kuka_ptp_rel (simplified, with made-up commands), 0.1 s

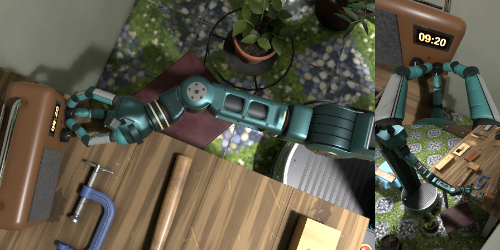R joints -6 46 46 88 -45 23, 817 174 56, 95 22 -22, 16 -95 -26, 26, tips 0 -21 151, 19 11 152, -18 11 152. Torso joints 443. Camera 571 227 822, 4 -15 -99, -92 -38 2

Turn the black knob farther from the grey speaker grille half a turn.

PTP_REL {A1 -0.01, A2 -0.04, A3 0.10, A4 -0.05, A5 0.00, A6 0.07}
GRIP(26.4)
SET_index({index_x -1.3, index_y 0.0, index_z 0.0})
